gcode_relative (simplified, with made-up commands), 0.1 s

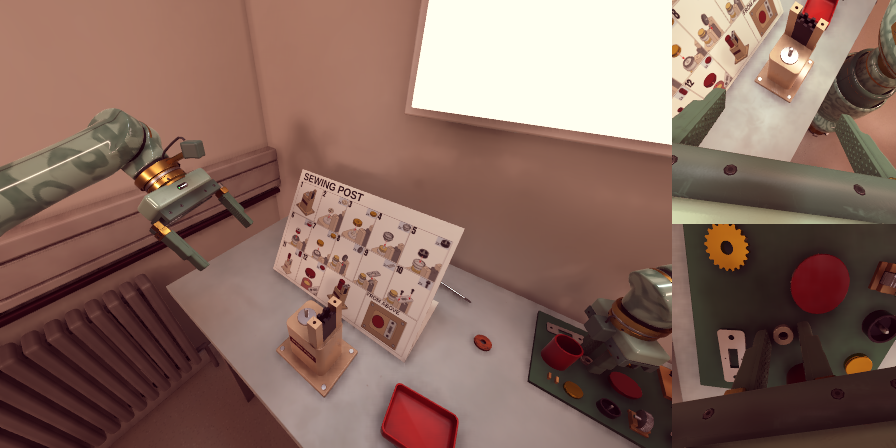R 437 -505 23, 0 0 -100, -98 22 0, 28. L 505 209 260, -19 -62 -76, -96 29 0, 110. Base. Camera 173 3 541, 81 3 -59, 3 -100 0

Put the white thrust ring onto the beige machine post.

G4 P0
